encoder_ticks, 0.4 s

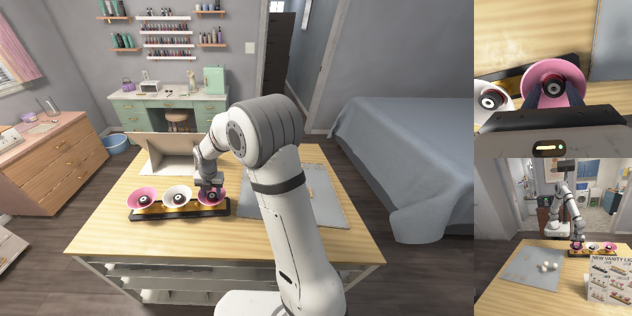R joints -33 29 106 -1 45 37, 491 277 916, 0 -1 -100, -6 -100 1, 49. Torso joints 471. Base. Camera 9 153 1514, 78 2 -63, 3 -100 0
1674,2373,3258,2042,2562,2463,49,471,0,0,2048

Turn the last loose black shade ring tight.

1675,2374,3258,2043,2563,1860,49,471,0,0,2048
